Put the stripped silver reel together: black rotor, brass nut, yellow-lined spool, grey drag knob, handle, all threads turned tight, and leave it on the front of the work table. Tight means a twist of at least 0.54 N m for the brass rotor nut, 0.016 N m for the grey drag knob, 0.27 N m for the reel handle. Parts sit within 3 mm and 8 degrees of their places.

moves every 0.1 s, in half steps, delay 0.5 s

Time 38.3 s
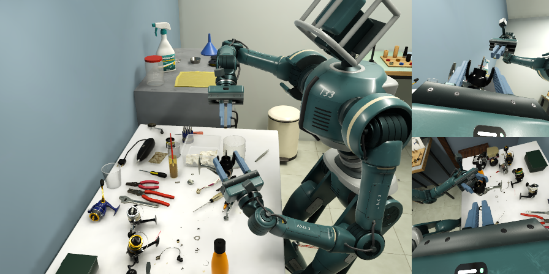C529 R514635502494565424400500507009e521610619 L512649486457455578589493545056e608694445

hold
hold
hold
R500502500
hold
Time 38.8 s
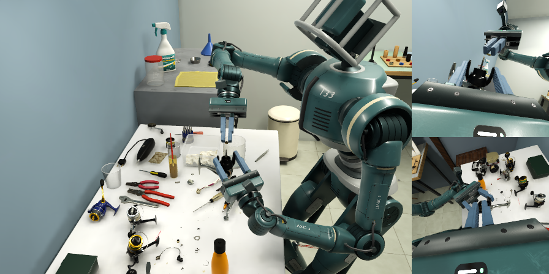C529 R514638489492564424401500511009e515609605 L512649486457455578589493545056e607694445

hold
hold
hold
R499498493499500502500
R501498485501500503500
R501498479501500503500
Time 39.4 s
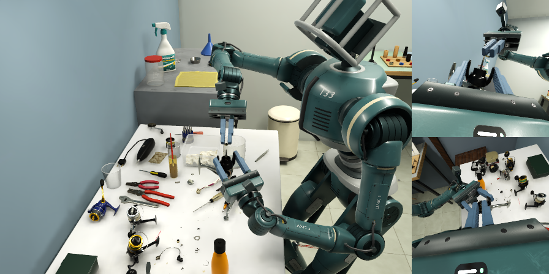C529 R514639489492564424401500511009e515610605 L512649486457455578589493545056e607694445

R500500476500500504500
R500502482
hold
hold
R500500500
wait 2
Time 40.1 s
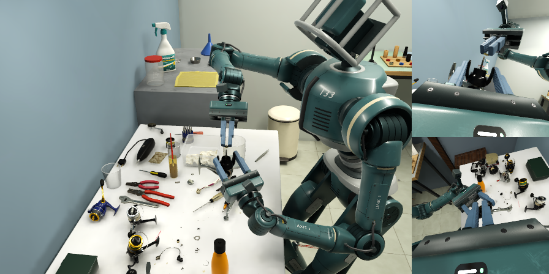C529 R514639484490564424401497511009e514609600 L512649486457455578589493545056e607694445

R500502500
R500506500
R500508500
R500506500
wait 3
R501510498512500499500
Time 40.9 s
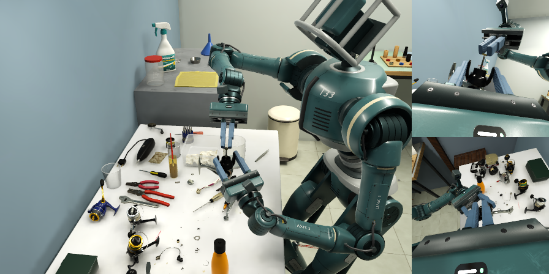C529 R514640483490564424401497511009e513609600 L512649486457455578589493545056e607694445

R501518498523500498500
R499522497528500498500
R498520499527500500500e498472462
R500514500516500499500
R501508498
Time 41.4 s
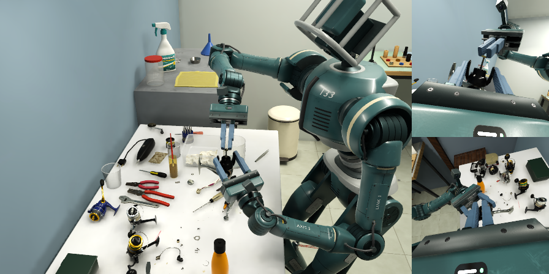C529 R514641483490567426401497511009e513609598 L512649486457455578589493545056e607694445

R500506500500500500500
R500504500
hold
R501502503
hold
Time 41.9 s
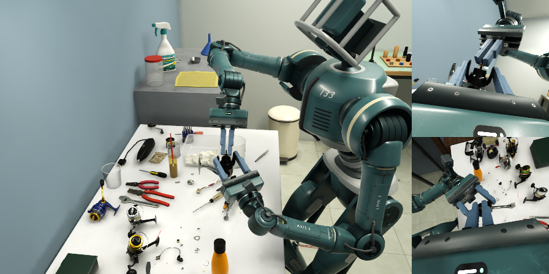C529 R514646483491579439401497510009e512604591 L512649486457455578589493545056e607694445

R500502504
R499500502491500500500
R499498502481500502500
R499498502479500503500
R500498500479500501500
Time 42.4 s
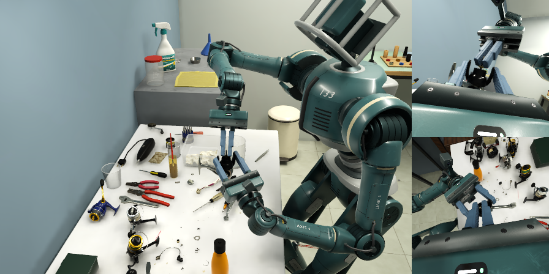C529 R514646483491579439401497510009e512605591 L512649486457455578589493545056e607694445

R500500500484500501500
R502500501488500501500
hold
hold
hold
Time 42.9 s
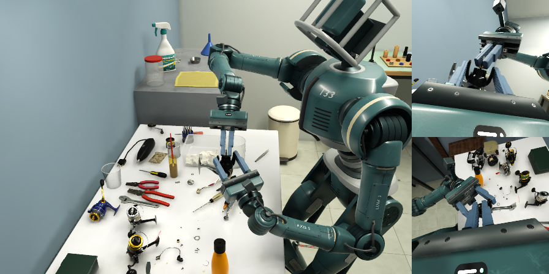C529 R513646483490569428401497511009e513610598 L512649486457455578589493545056e607694445

R500502500
R500504500
hold
hold
hold
hold
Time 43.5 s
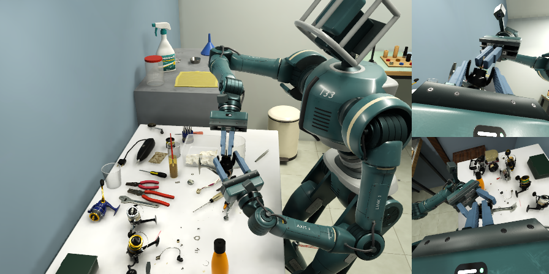C529 R514646483490565424401497511009e513612600 L512649486457455578589493545056e607694445

hold
hold
R500500500498500499510
R500500500498500499509
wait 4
R500498500
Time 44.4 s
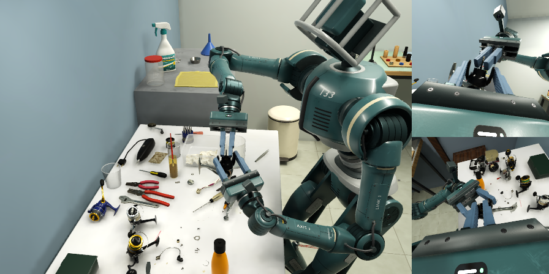C529 R514647483490564424401497511019e513612600 L512649486457455578589493545056e607694445

R500494500
R500484500
R500468500
R505466509503500499504 L503498493
R513478524507502499500 L512494479
R522506546513504495500e511480528 L523488460
R534540567519504493500 L536480438499502497500
R542568584524506492500 L543476423
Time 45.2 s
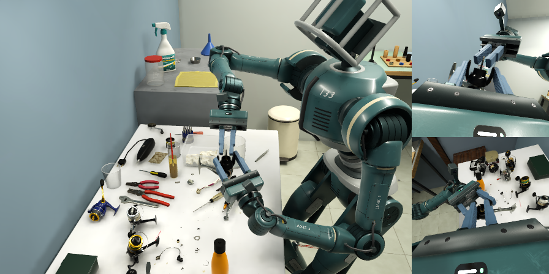C529 R513643483490564424401497511018e513611600 L512649486457455578589493545056e607694445

R543582591529508490500 L547478420499502497500
R536590586532508489500 L539480432
R533598580536510489500e505512513 L528484451501500498500
R518604564541512489500e492510489 L515492474
R501612545545514488500e479514452 L505496489
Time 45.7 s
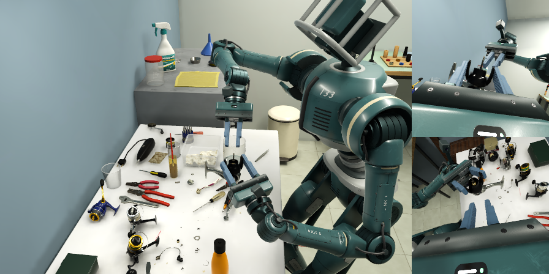C529 R521648498491575434401500515022e517608609 L520645472457456579589492544056e614692437

R482612518547514489500
R469600492546514491500
R466580479539512492500
R473552478527508495500
R483526485513506500500
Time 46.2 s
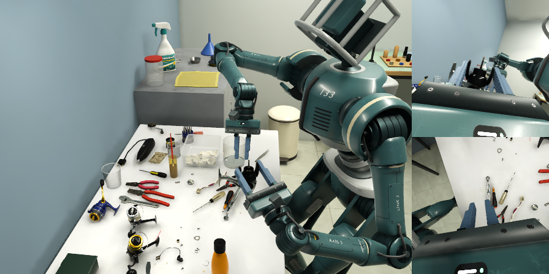C529 R527676517495594466404504526022e516612609 L526642461456457579589491544056e620689432

hold
R499500497502500501500
hold
hold
hold
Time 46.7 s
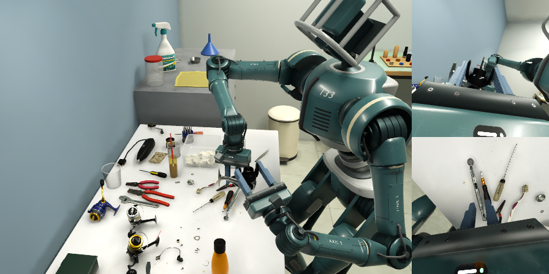C529 R520695513499600496407501536022e510618587 L526642461457457579589491544056e619689432

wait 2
R500508500500500500495
R503518499
R506530496
R508540493498498499500
R508544493
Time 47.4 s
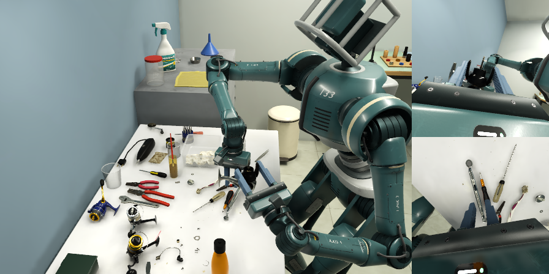C529 R520695513499600497407500536022e510618586 L526642461457457579589491544056e619689432

R506544496
R504536497
R503530499
R500522500
R500514500
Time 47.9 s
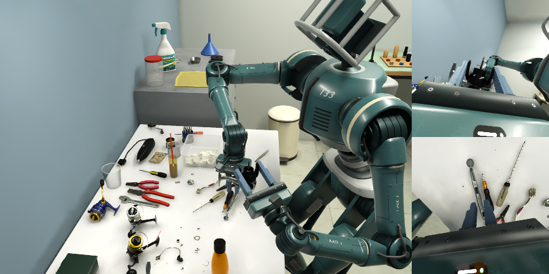C529 R521704512499600497407501536017e510624584 L526642461457457579589491544056e619689432

hold
R499502502
hold
R500500500500500500483
hold
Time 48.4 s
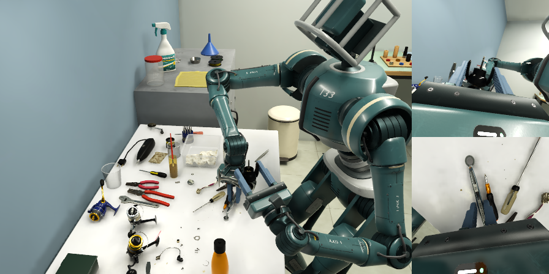C529 R522711511499600496407501536016e510628582 L526642461457457579589491544056e619689432

hold
R500500500
hold
hold
hold
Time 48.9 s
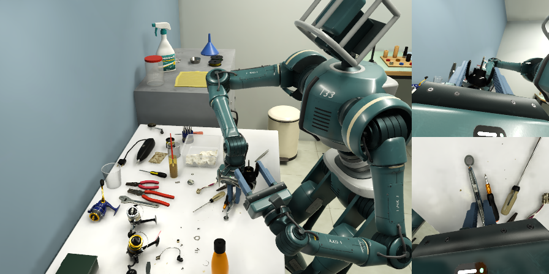C529 R522712512499600496407501535012e510628582 L526642461457457579589491544056e619689432

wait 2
R500486500e499486497
R500470500
R498448499500496500500
R495430496502490501500
R484414488502474501500
R471406477500456500500
R458404467501438498500
R450400461503422499500
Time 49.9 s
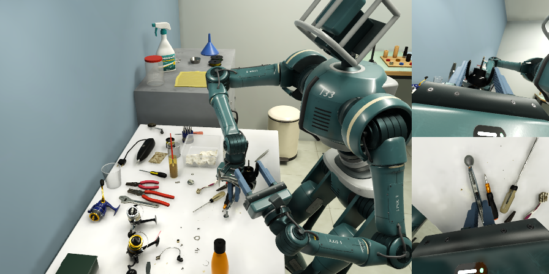C529 R522707512499600497406501535012e510624583 L526642461457457579589491544056e619689432

R448402460502416501500
R446400459500414500500
R446400459500414500500
R446400459500414500500 L499500502
R446402461500416500500 L494504513
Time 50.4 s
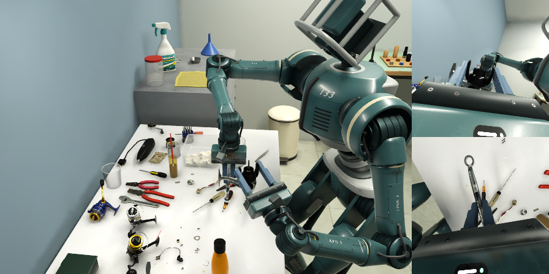C529 R514682506500600497400500496012e510611580 L526642461457457579589491544056e619689432

R446402461498416499500 L484508530
R449410462498420499500 L471514552
R455420465498426499500 L460520570
R466450475500444500500 L456524579
R476482484499466502500 L458522578
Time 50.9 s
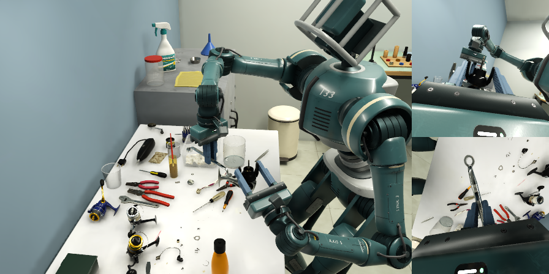C529 R499654495502600499435501424012e513602567 L526642461456457579589491544056e619689432

R486504493499484502500 L466516561
R495512497 L479512539
R500510500 L491506518
hold
hold
